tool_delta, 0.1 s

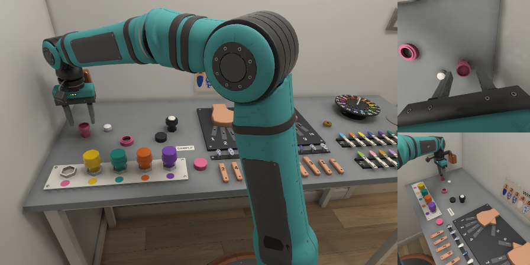R -358 466 684, 0 100 0, -96 0 -27, 54. Camera 527, 3 59 81, 100 -5 0

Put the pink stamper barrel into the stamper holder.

R500500519
